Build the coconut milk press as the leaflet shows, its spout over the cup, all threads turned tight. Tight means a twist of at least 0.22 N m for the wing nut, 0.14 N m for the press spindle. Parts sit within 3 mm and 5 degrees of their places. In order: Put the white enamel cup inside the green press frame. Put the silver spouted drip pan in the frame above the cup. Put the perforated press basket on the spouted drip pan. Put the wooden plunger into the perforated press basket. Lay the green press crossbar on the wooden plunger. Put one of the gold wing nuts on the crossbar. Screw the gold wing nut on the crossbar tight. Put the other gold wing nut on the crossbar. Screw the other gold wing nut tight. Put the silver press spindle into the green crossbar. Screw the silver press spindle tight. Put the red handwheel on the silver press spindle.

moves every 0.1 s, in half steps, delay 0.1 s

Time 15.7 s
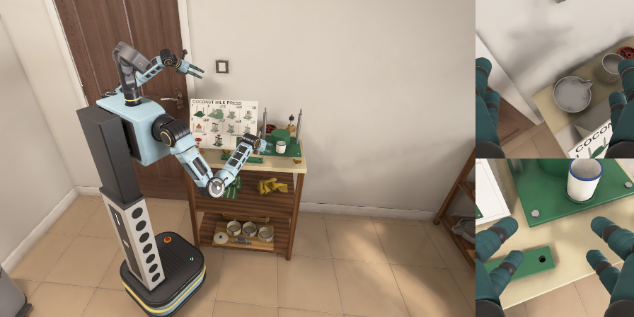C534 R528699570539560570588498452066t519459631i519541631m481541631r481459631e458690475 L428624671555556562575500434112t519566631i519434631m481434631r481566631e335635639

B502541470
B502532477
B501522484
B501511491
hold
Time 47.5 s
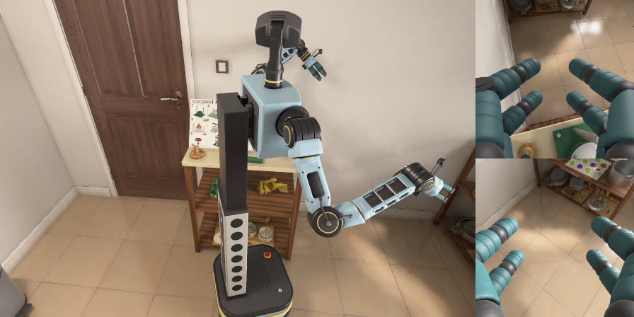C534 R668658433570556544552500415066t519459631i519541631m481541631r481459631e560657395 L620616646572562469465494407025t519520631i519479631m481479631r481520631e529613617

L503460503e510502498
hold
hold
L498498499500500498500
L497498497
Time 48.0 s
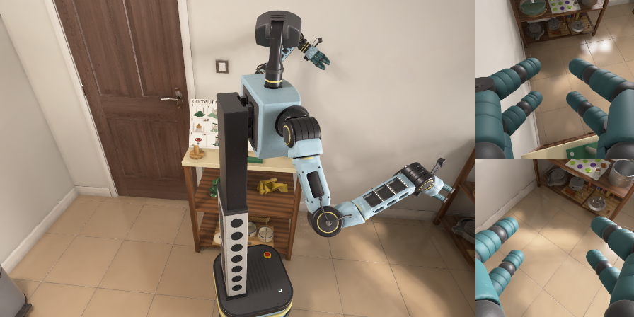C534 R668658434570556544553500415066t519459631i519541631m481541631r481459631e560657395 L621608647578556471466500406025t519520631i519479631m481479631r481520631e530614617

R497496497500498500500
R499490494500492500500
R499482488500484500500
R497468480500474500500
R497456472500464500500
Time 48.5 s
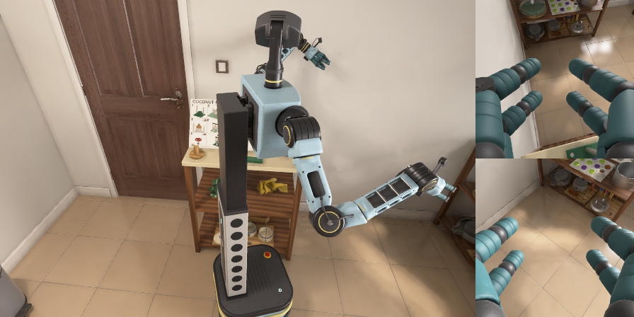C534 R668655432567556549559500419066t519459631i519541631m481541631r481459631e562655393 L621608647578556471466500406025t519520631i519479631m481479631r481520631e530614617

R497448470500458500500
R497448470502460500500
R496456476502468500500
R496470483502478500500
R498482490
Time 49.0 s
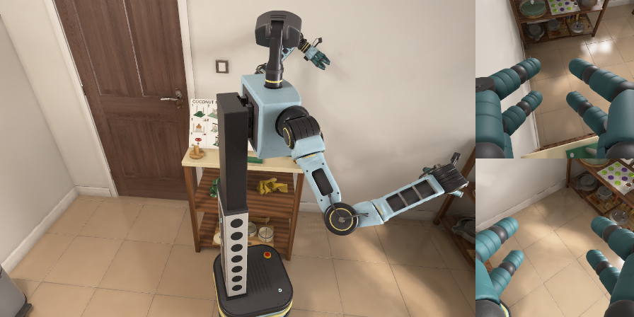C534 R668646428553556564577500436066t519459631i519541631m481541631r481459631e569647388 L622608647578556471466500406025t519520631i519479631m481479631r481520631e530614617

hold
L498498499
hold
R498500499
hold
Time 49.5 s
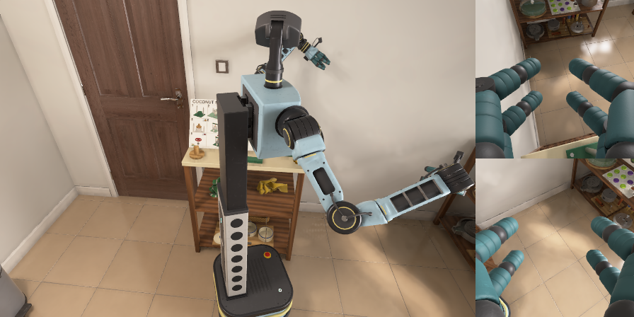C534 R668645427551556565578500438066t519459631i519541631m481541631r481459631e570647388 L622608647578556471466500406025t519520631i519479631m481479631r481520631e530614617

hold
hold
R495500497
hold
hold
R498500499
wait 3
B500500504
B500499509
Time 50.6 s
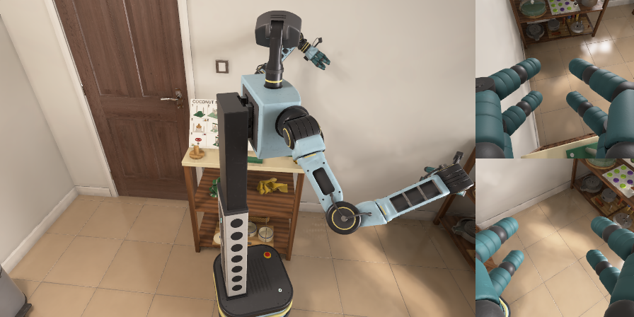C534 R668646427551556565578500438066t519459631i519541631m481541631r481459631e570647388 L622608647578556471466500406025t519520631i519479631m481479631r481520631e530614617

B500499515
B500498520
B500498525
B500498530
B500497535
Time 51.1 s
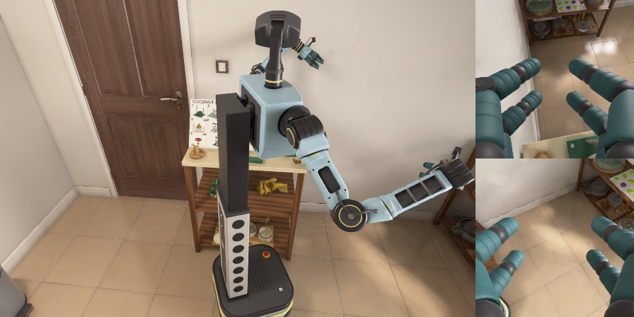C534 R672646437547556569583500444066t519459631i519541631m481541631r481459631e578647392 L610608654580556477472500404025t519520631i519479631m481479631r481520631e520614617

B500496540
B500496545
B500496549
B500496554
B500496558
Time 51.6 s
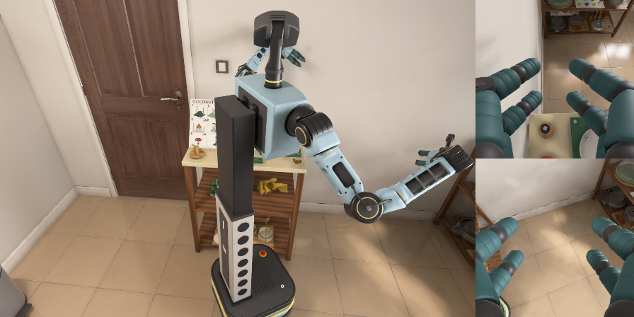C534 R678646462535556575591500458066t519459631i519541631m481541631r481459631e594647402 L583608665582556490488500401025t519520631i519479631m481479631r481520631e498614613

B500495562
B500495566
B500494569
B500494572
B500494575
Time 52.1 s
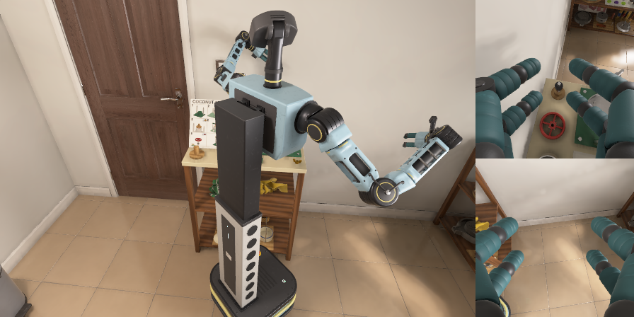C534 R681646499516556581598500481066t519459631i519541631m481541631r481459631e613647422 L539608674582556510513499401025t519520631i519479631m481479631r481520631e468614603

B500494578
B500494581
B500493583
B500493584
B500493585
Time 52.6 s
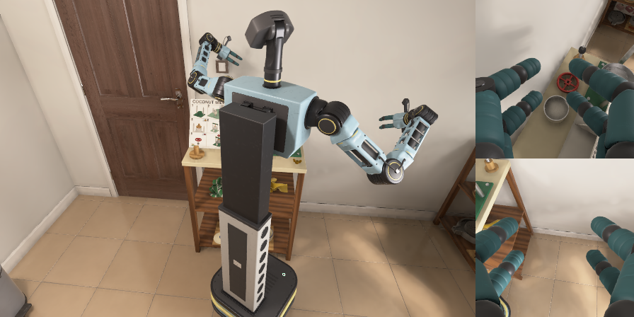C534 R671646545491556582599500511066t519459631i519541631m481541631r481459631e630647451 L484608670576556534541499409025t519520631i519479631m481479631r481520631e437614581

B500493587
B500493588
B501493588
B501493588
B500493588
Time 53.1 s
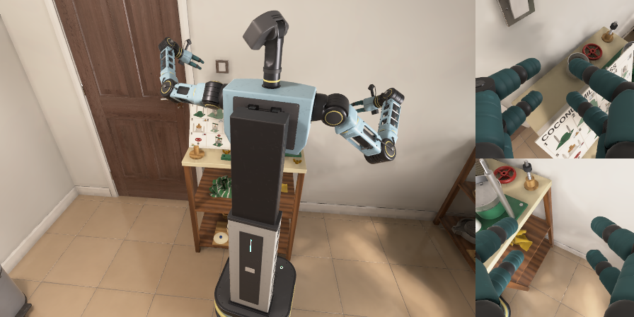C534 R646646588465556575591500542066t519459631i519541631m481541631r481459631e637647487 L429608647561556556568499427025t519520631i519479631m481479631r481520631e413614547

B500493587
B500493586
B500493585
B500493583
B500493581
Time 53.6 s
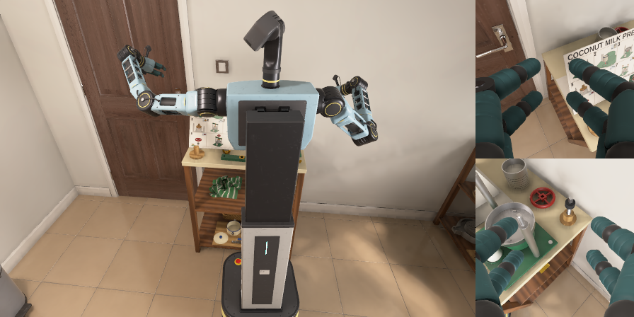C534 R608646621443556560573500569066t519459631i519541631m481541631r481459631e632647522 L384608607540556573588499452025t519520631i519479631m481479631r481520631e401614509

B500494579
B500494577
B501494574
B500494571
B500495568
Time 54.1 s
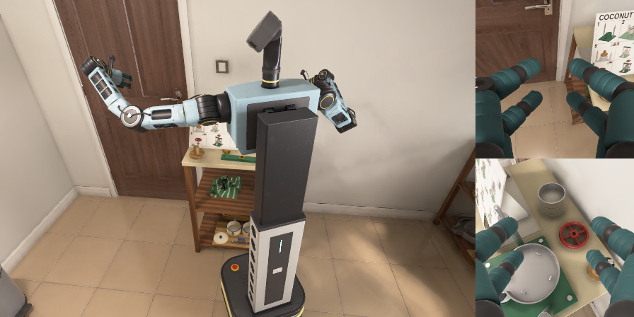C534 R568645639428556542550500586066t519459631i519541631m481541631r481459631e619647550 L356608562517556581598499479025t519520631i519479631m481479631r481520631e400614473

B500495565
B500495560
B500495556
B500496552
B500496548
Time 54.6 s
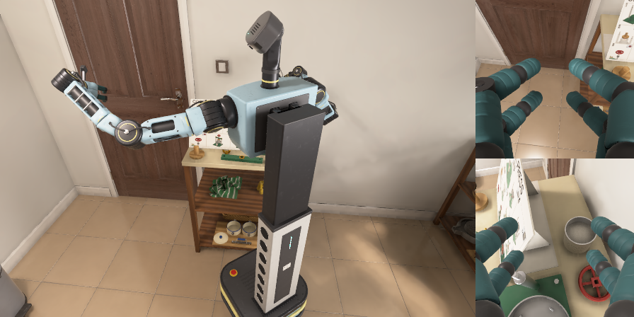C534 R533646645421556524529500596066t519459631i519541631m481541631r481459631e603647569 L344608522499556583600499502025t519520631i519479631m481479631r481520631e407614446

B500497543
B500497538
B500497533
B500497528
B500498522
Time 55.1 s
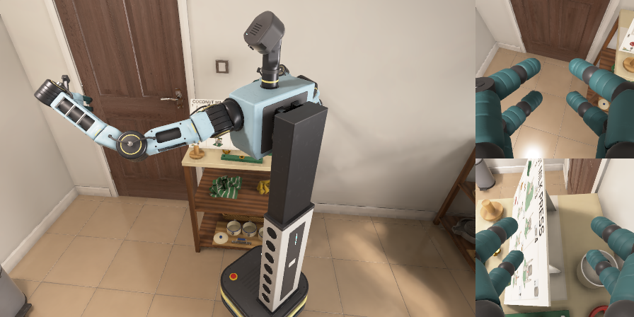C534 R510646644418556512515500599066t519459631i519541631m481541631r481459631e592647579 L342608495486556582599499517025t519520631i519479631m481479631r481520631e414614430

B500499517
B500499512
B500500507
hold
hold
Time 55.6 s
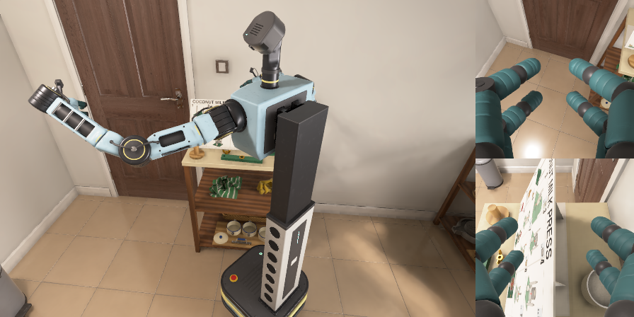C534 R503646643417556508510500599066t519459631i519541631m481541631r481459631e588647582 L342608486482556581598500521025t519520631i519479631m481479631r481520631e417614426

hold
E499500
E489500
E468500
E439500
E408500
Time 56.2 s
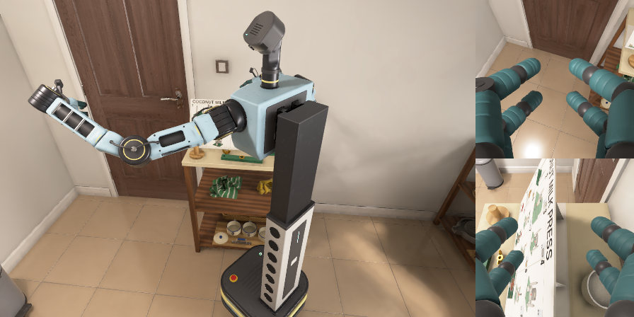C534 R503646643417556508510500599066t519459631i519541631m481541631r481459631e588647582 L342608487483556581598500521025t519520631i519479631m481479631r481520631e416614426

E381500
E358500
E342500
E333500
E332500
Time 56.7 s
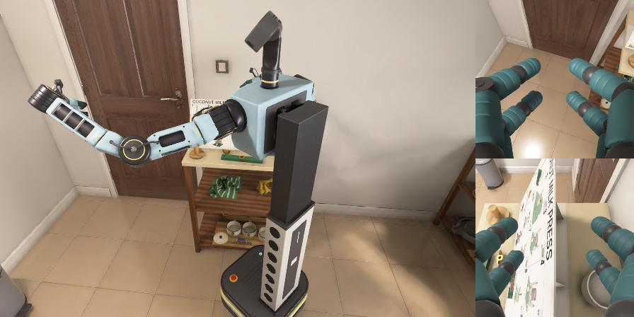C534 R503646643417556508510500599066t519459631i519541631m481541631r481459631e588647582 L342608487483556581598500521025t519520631i519479631m481479631r481520631e416614426

E339500
E353500
E374500
E400500
E432500
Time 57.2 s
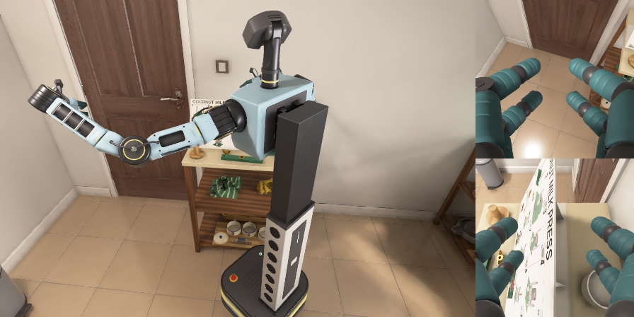C534 R503646643417556508510500599066t519459631i519541631m481541631r481459631e588647582 L342608487483556581598500521025t519520631i519479631m481479631r481520631e416614426

hold
hold
hold
hold
hold
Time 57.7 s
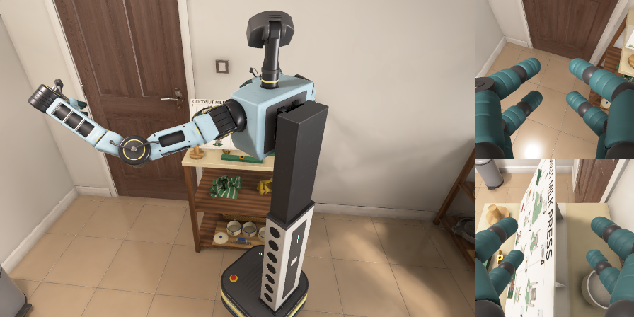C534 R503646643417556508510500599066t519459631i519541631m481541631r481459631e588647582 L342608487483556581598500521025t519520631i519479631m481479631r481520631e416614426

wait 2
R505494509500506500500t500491500i500509500m500509500r500491500
R505490523500512500500t500479500i500521500m500521500r500479500
R507488546500522500500t500477500i500520501m500520501r500480501
R508490564500530498500i500518500m500518500r500482500
R509504582500536498500t500493500
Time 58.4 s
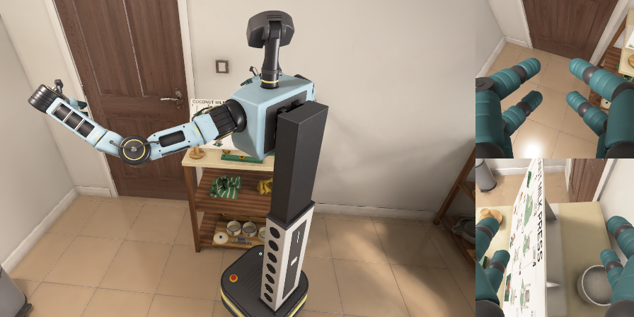C534 R503644650419556516520501598109t519436631i519561632m481561632r481439632e588645583 L342608487483556581598500521025t519520631i519479631m481479631r481520631e416614426

R512524593500538498500i500505499
R514552591500534500500
R518574582502530500500e471514502
R525594563502526500500
R534604540502524498500
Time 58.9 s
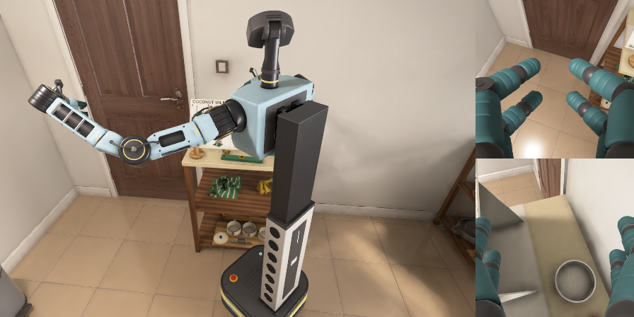C534 R506655668425557534542501591112t519434631i519566631m481566631r481434631e583646585 L341608487483556581598500521025t519520631i519479631m481479631r481520631e416614426

R546612515500520498500
R555618496500518498500
R559622483500518500500e521542443
R562620479500518500500e517542440
R556610478500516498500e513536445
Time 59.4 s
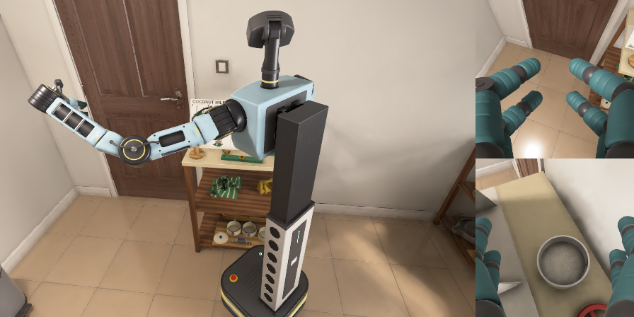C534 R516679669430557543553501585112t519434631i519566631m481566631r481434631e587653575 L342608487483556581598500521025t519520631i519479631m481479631r481520631e417614426

R549596481500514498500
R539574486500510498500
R528552488
R517530493500504500500
hold
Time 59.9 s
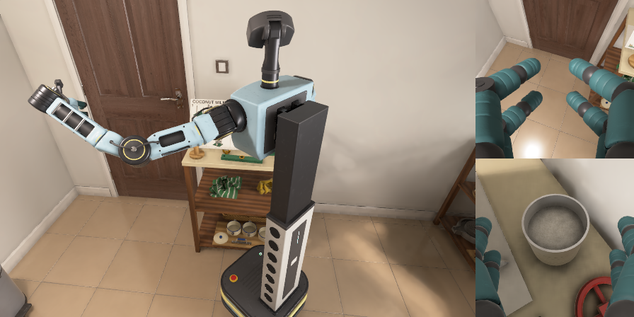C534 R524694666434557548559500581112t519434631i519566631m481566631r481434631e589657568 L342608487483556581598500521025t519520631i519479631m481479631r481520631e416614426

hold
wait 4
R500498500
hold
hold
hold
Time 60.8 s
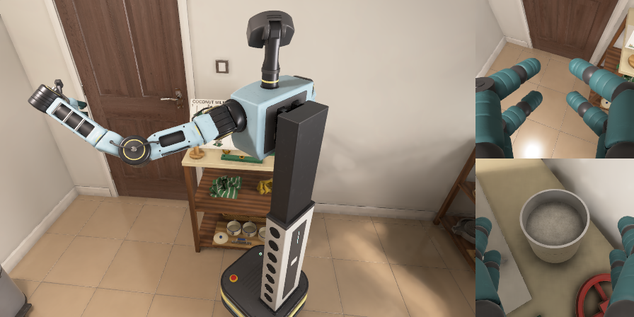C534 R524695666434557548559500581112t519434631i519566631m481566631r481434631e589657568 L342608487483556581598500521025t519520631i519479631m481479631r481520631e416614426

R498504502
R493510505
R486522512
R479532517
R472542522
R470548526
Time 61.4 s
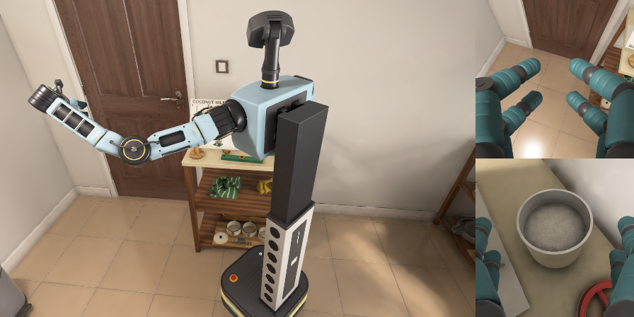C534 R520699669434557548559500581112t519434631i519566631m481566631r481434631e584658571 L342608487482556581598500521025t519520631i519479631m481479631r481520631e416614426

R468550525
R470546524502502500500
R475540520
R479532515t500505500i500495500m500495500r500505500
R486522510
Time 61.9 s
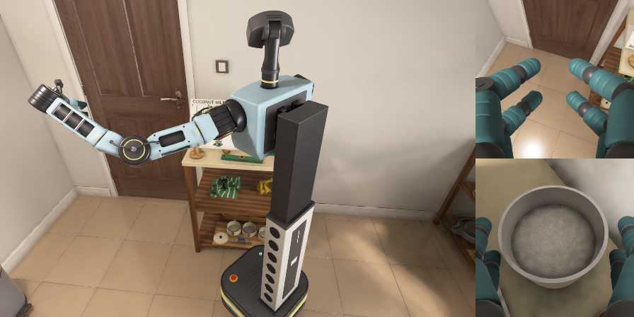C534 R514709674434557549559500580112t519435631i519565631m481565631r481435631e573657576 L341608487482556581598500521025t519520631i519479631m481479631r481520631e417614426

R491514505t500505500i500495500
Rt500501500i500497500m500498500r500502500
Rt500506502i500491503m500492503r500508503
R502500500t500510503i500484504m500485504r500515504
Rt500512503i500482504m500482504r500518504
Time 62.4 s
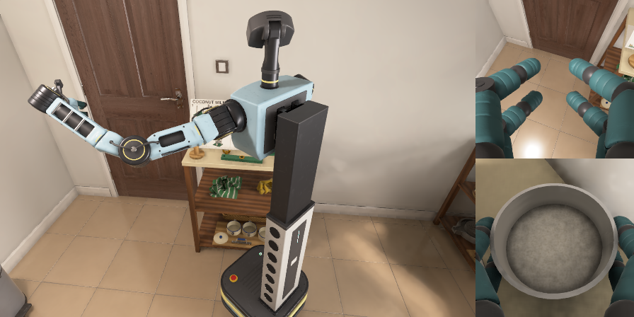C534 R512711674434557549560500580100t519441632i519557632m481556633r481444633e571656577 L342608486483556581598500521025t519520631i519479631m481479631r481520631e417614426

Rt500521503i500468502m500471502r500530502
Rt500526502i500461500m500464500r500537500
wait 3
R502494500
R502486500
R502466500
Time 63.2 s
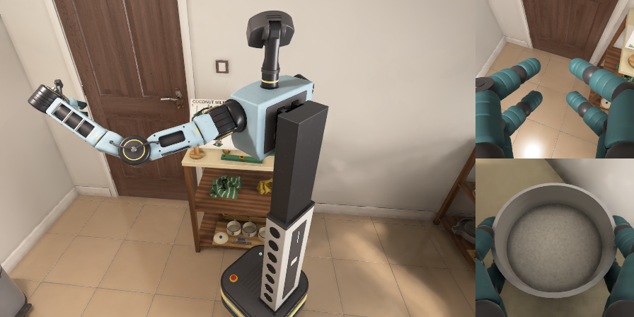C534 R512710675434557549560500580095t519444632i519555633m481554634r481446634e571656578 L341608487483556581598500521025t519520631i519479631m481479631r481520631e416614426

R504444499500502500500e521500493
R507418495500504500500e534500491
R509396493500506500500e540496492
R511376492500508500500e545492497
R513364492500508500500e542488501
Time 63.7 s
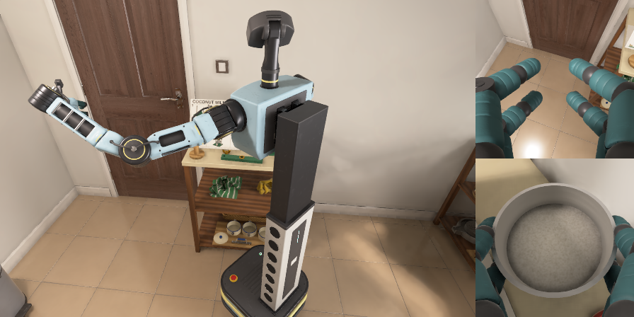C534 R514694674436558551562500578095t519444632i519555633m481554634r481446634e579656576 L342608487483556581598500521025t519520631i519479631m481479631r481520631e417614426

R513358494500510500500
R511358496500514500500
R502356498500520502500
R496360499502526502500e494482523
R488370502502530502500e478486527
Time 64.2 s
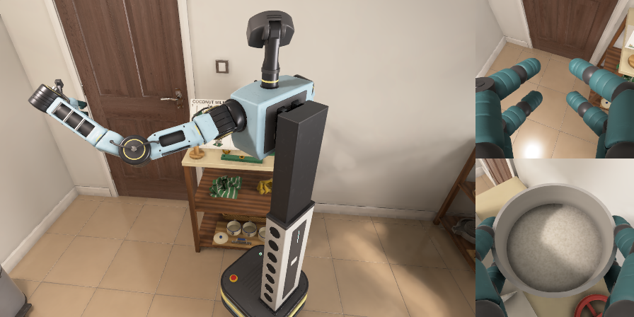C534 R515666674443558558571500571095t519444632i519555633m481554634r481446634e584652578 L342608487483556581598500521025t519520631i519479631m481479631r481520631e417614426

R483386503502532502500e465488527
R484412501502528500500
R490436498502522500500
R496462497500514500500
hold
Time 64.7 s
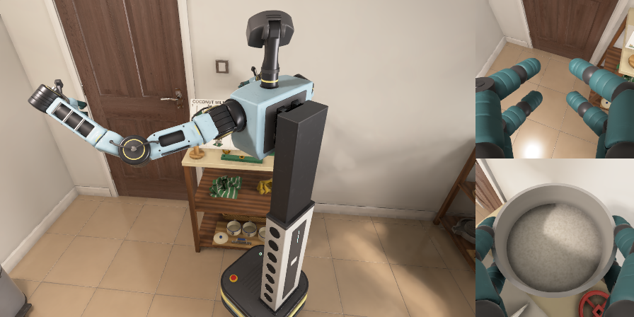C534 R512649675455558568583500556095t519444632i519555633m481554634r481446634e579650582 L341608487483556581598500521025t519520631i519479631m481479631r481520631e417614426

hold
hold
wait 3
R503496494
hold
hold
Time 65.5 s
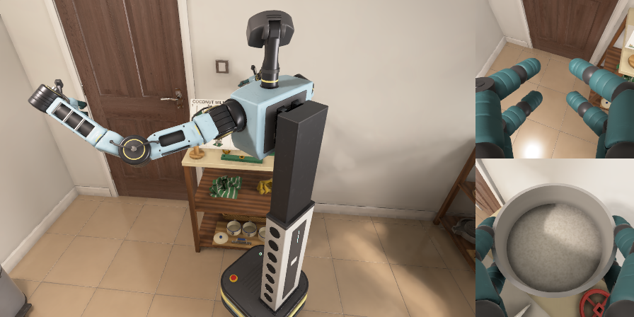C534 R512649675455558568583500555095t519444632i519555633m481554634r481446634e579650582 L342608487483556581598500521025t519520631i519479631m481479631r481520631e417614426

hold
hold
B502505492
B505514478
B508524461
R493494493502500500500 B512532448
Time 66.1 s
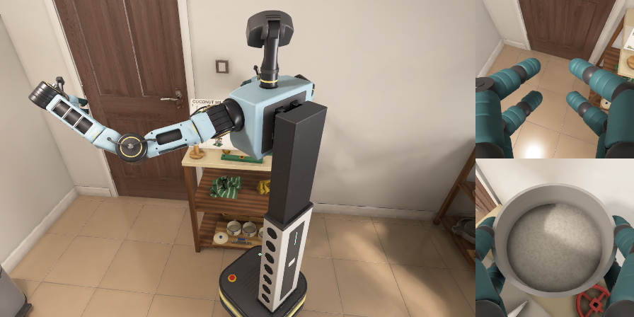C534 R520649674459558570587500550095t519444632i519555633m481554634r481446634e580650577 L338607497487556582599500515025t519520631i519479631m481479631r481520631e408614431

B515539437
B516543431
B517544429
B517542430
B515539436
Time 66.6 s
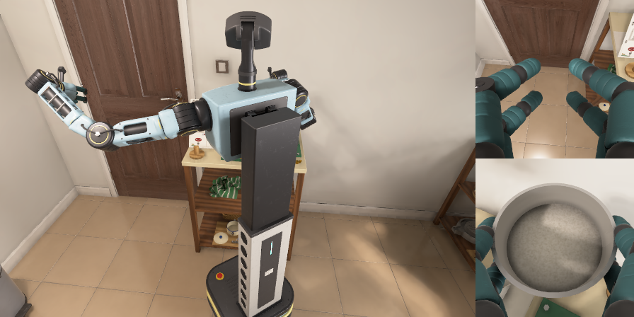C534 R544648663478558579596500527095t519444632i519555633m481554634r481446634e580650554 L324608536508556582600499490025t519520631i519479631m481479631r481520631e377614455

B512533446
B509526459
B506516474
R507498496 B502506489
hold
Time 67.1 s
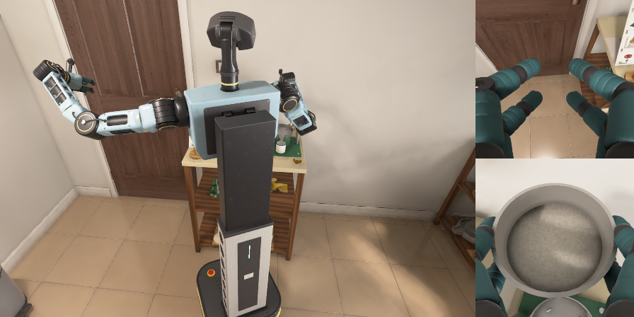C534 R556648655489558581599500514095t519444632i519555633m481554634r481446634e578650542 L321608559519556581597499477025t519520631i519479631m481479631r481520631e364614471

hold
hold
hold
hold
hold
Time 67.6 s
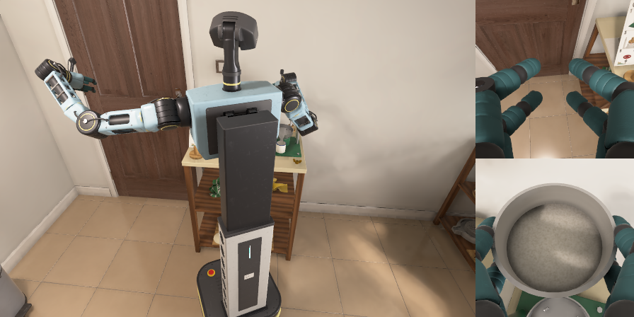C534 R557649655488558581599500514095t519444632i519555633m481554634r481446634e578650543 L322608558519556581597499478025t519520631i519479631m481479631r481520631e364614471

hold
hold
R505506488
R506516477
R509534460
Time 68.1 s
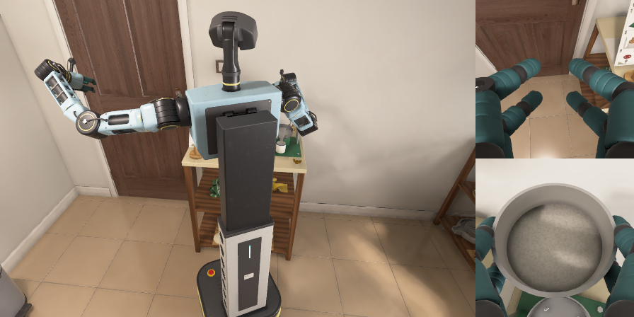C534 R557650654488558581599500514095t519444632i519555633m481554634r481446634e578651541 L323608558519556581597500478025t519520631i519479631m481479631r481520631e364614471

R513552444
R516570428e511536417
R519584415e506538402
R521592408e503536391
R520592406500500500500e500528387
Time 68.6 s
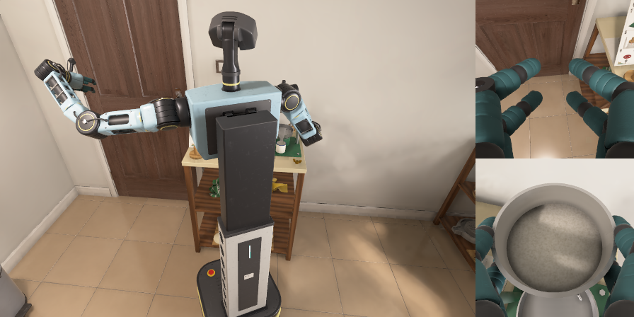C534 R560665640488557581599500514095t519444632i519555633m481554634r481446634e581658524 L322608558519556581597500477025t519520631i519479631m481479631r481520631e364614471

R518584411
R514574421
R511556438
R508540456500500500500
R505522474
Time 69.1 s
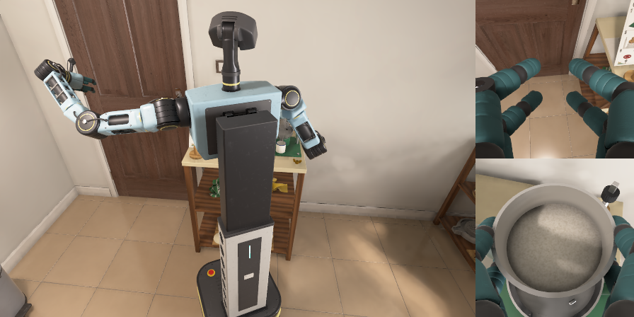C534 R563679625488557581599500515095t519444632i519555633m481554634r481446634e580661506 L322608558519556581597500478025t519520631i519479631m481479631r481520631e364614471

hold
hold
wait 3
R501498498
R501502498
R501506498
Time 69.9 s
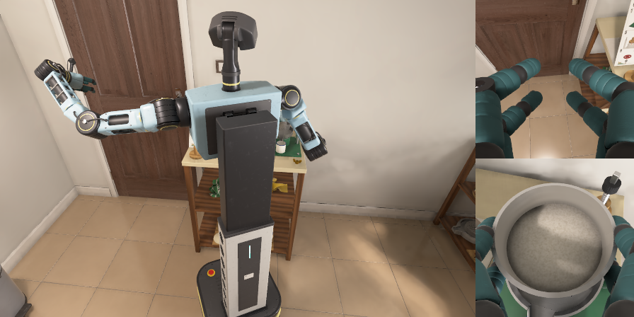C534 R563681624488557581599500514095t519444632i519555633m481554634r481446634e580661504 L322608558519556581597500478025t519520631i519479631m481479631r481520631e364614471

R501510498
R501510498i499463500r499537499
R501510498
R501510496
R501510496
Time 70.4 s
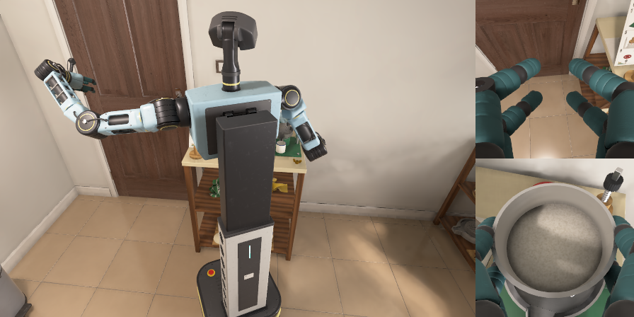C534 R563684624488557581599500514095t519444632i519556633m481554634r481446634e580661504 L322608558519556581597500478025t519520631i519479631m481479631r481520631e364614471

R501510496
R501508498
R501508498
R501508498
R501508498
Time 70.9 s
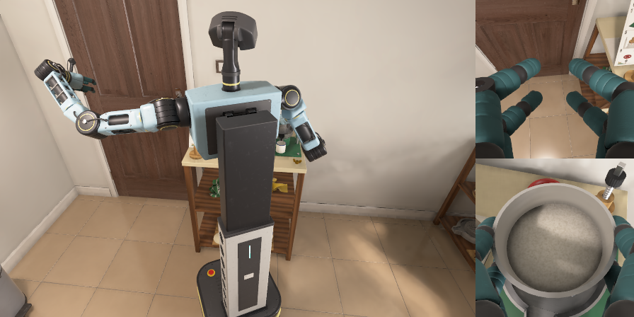C534 R563686624488557581599500514095t519444632i519556633m481554634r481446634e579661503 L322608558519556581597500478025t519520631i519479631m481479631r481520631e364614471

R501506498
R501506498
R501506498
R501508496
R501508496
